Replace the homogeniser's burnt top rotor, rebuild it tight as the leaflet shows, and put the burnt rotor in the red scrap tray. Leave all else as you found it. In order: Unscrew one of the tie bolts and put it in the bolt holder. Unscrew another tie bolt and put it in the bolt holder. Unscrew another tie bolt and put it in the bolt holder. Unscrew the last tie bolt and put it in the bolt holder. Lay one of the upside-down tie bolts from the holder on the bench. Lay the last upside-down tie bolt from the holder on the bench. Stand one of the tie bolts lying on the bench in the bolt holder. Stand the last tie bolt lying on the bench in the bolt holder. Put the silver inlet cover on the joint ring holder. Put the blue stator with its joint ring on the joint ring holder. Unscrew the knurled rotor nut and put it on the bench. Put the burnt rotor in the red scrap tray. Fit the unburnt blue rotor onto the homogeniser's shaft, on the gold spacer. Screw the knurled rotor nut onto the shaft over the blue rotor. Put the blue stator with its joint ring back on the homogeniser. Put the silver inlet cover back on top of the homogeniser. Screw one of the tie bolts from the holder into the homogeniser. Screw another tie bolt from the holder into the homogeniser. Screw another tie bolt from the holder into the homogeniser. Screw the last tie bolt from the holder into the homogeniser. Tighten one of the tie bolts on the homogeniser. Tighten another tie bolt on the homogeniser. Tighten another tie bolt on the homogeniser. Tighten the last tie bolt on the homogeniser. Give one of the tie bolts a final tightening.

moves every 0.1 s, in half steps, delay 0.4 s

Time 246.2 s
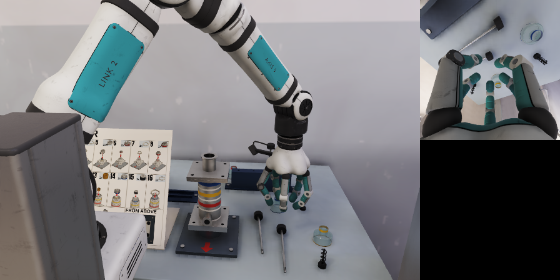C518 R548599432500600500599500483043t500467647i525492647m515522647r484523647l474492647e481474386

R496500498501592498500t500507498i491503496m495492496r505493496l509503496
R496500498501592498500t500500501i502500501m501502501r499501501l498499501
R496500498500590500500t500500501i501500500m500501500r500500501l499500500
R498508499500578500500t500499502i507498503m504506503r497505503l494498503
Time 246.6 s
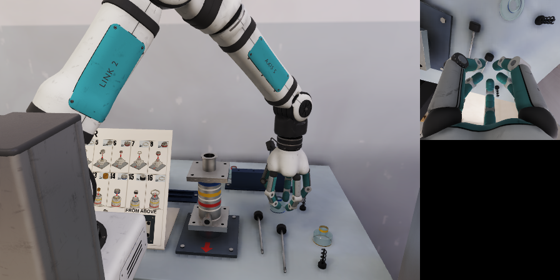C518 R547600432499600500567500426032t500473646i521493645m513518645r487518646l479493646e482475386

R499516497500558500500t500501500r498503501l497499501
R499524497500534500500
R498528499500514500500m501501500
R498524499
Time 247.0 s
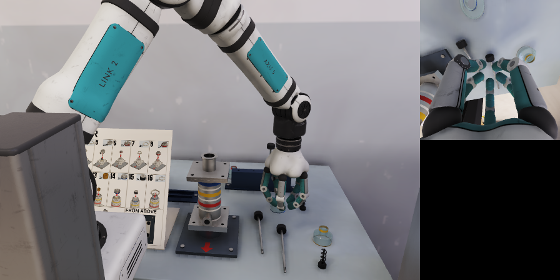C518 R547601432500600500507500400030t500474647i520493645m512517645r487518646l479493646e482475386

hold
hold
hold
hold
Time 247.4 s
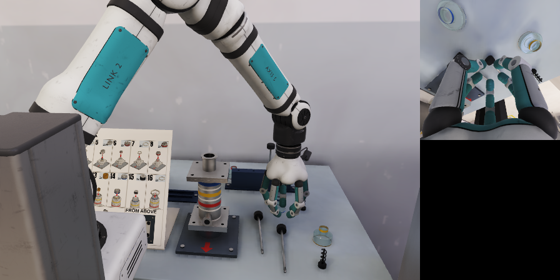C518 R547606432500600500485500401033t500475646i524492647m515520647r485520647l477492647e484477388

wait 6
R498518499
R498538499
R498548499
R498544499
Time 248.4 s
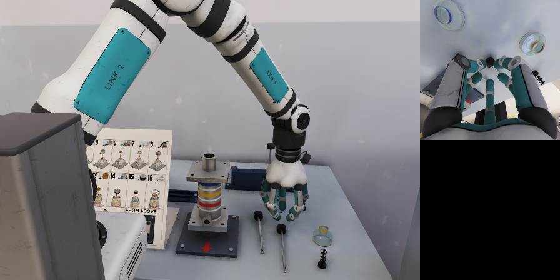C518 R547607432500600500485500401034t500475646i524492647m515520646r485520647l477492647e484477388

R497534496
R499522497
R499510497
R498502499
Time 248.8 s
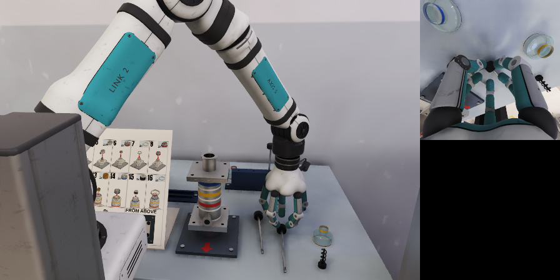C518 R547615432500600500485500401034t500475646i524492647m515520646r485520647l477492647e488481391

hold
hold
hold
hold
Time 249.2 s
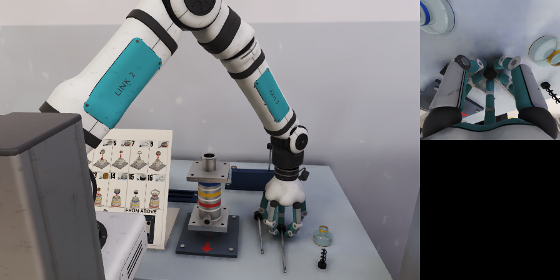C518 R547619432500600500485500401034t500475646i524492647m515520646r485520647l477492647e490483392

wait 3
Rt500503500i496501500m498497500r502497500l503501500
Rt500507500i493502500m496495500r504494500l506502500
Rt500509500i490503500m494492500r506492500l509503500
Rt500510500i489504500m493491500r507491500l511504500
Rt500501499i496501497m498498498r502497498l503501498
Rt500504495i487504490m494492492r506491491l512504491
Rt500511490i477508482m488483484r513483483l522507482
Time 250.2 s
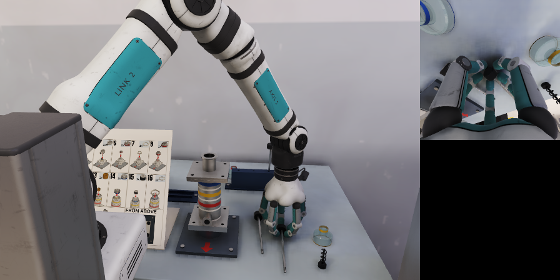C518 R547619432500600500485500401025t500480647i520494647m512517647r488517647l480494647e490483392

Rt500516489i472509479m485480482r516479481l527509480
R496492498t500514491i473509481m487482485r514481484
R496480498
R498460499t500513492
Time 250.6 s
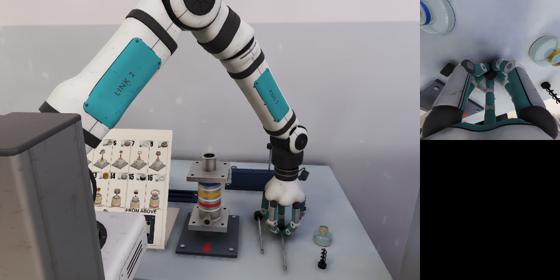C518 R547619432500600500485500401016t500485645i518494647m510513646r490513646l482494647e490483392

R499438497
R499422497l526508482
R499414497
R498412499
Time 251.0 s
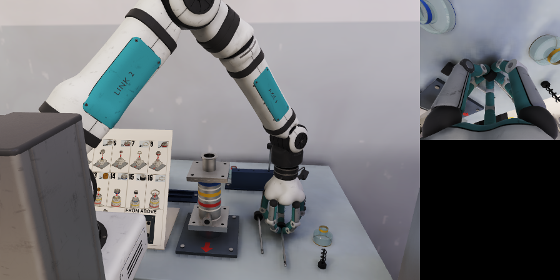C518 R547617432500600500485500401013t500486643i517495646m509512644r491512644l483495645e488481391

R498410499
R498420499
R499436497
R499460497
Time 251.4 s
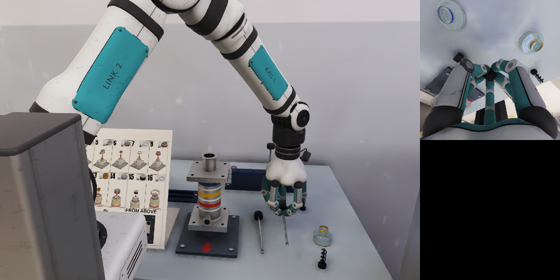C518 R547601432500600500485500401013t500486643i517495646m509512644r491512644l483495645e480474385

R500482500
R500496500
hold
hold
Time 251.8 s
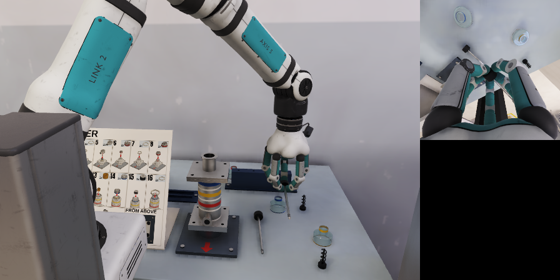C518 R547585432500600500485500401013t500486643i517495646m509512644r491512644l483495645e475470382

hold
Ri473508481r513482486l526507483
hold
hold
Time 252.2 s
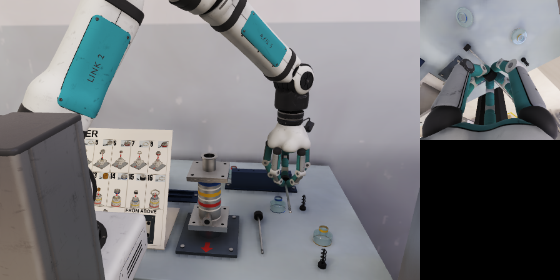C518 R547584432500600500485500401013t500486643i517494646m509512644r491512644l483494645e475470382

hold
R499474506500496500500
R499450515500490500500
R498430524500484500500
R496420532500482500500
R491422547500482500500i472507480l526507482
R483434561500484500500
R473454581500486500500
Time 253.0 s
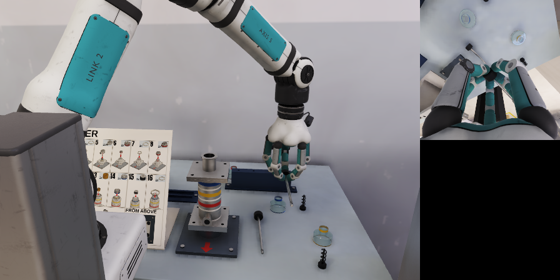C518 R547578434500600500490500400013t500486643i517494646m509512644r491512644l483494645e473469381

R464470596500488500500
R458484604500488500500
R458488604500490500500
R456490603502490501500
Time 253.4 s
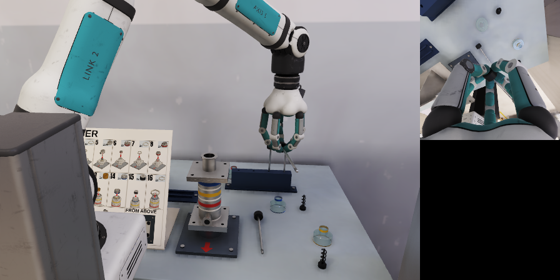C518 R545564444500600500501500400013t500486643i517494646m509512644r491512644l483494645e471468382

R459490598502490501500
R466490575
R477494551502496501500
R489496524
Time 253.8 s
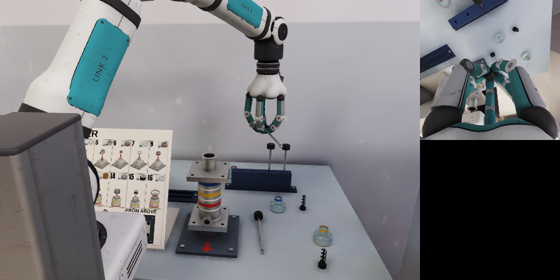C518 R536560469500600499511499401013t500486643i517494646m509512644r491512644l483494645e471474395

hold
R499498497
hold
hold
